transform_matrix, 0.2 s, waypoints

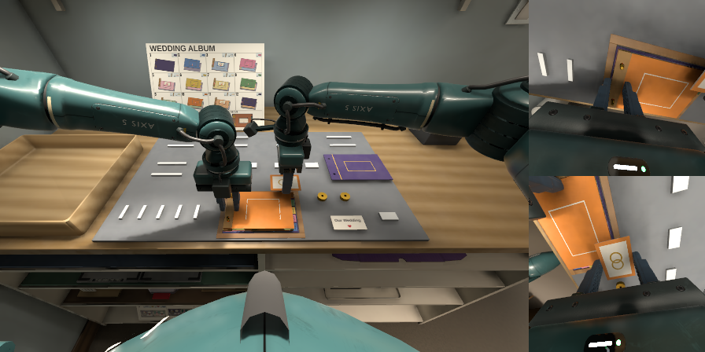R 477 -52 68, 0 1 -100, 100 0 0, 54. L 418 83 41, 0 1 -100, 0 -100 -1, 22. Base. Head 0 44. Camera 111 0 433, 72 0 -69, 0 -100 0
right matrix: -0.005 1.000 -0.001 0.477 1.000 0.005 0.007 -0.052 0.007 -0.001 -1.000 0.068; gripper: 0.054
left matrix: 1.000 0.001 -0.001 0.418 0.001 -1.000 0.007 0.083 -0.001 -0.007 -1.000 0.041; gripper: 0.022
base: 0.000 0.000 0.000
head: 0.001 0.766

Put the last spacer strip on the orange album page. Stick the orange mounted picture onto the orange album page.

right gripper: 0.048
left matrix: 1.000 0.001 -0.001 0.418 0.001 -1.000 0.007 0.083 -0.001 -0.007 -1.000 0.040; gripper: 0.034
head: -0.002 0.767
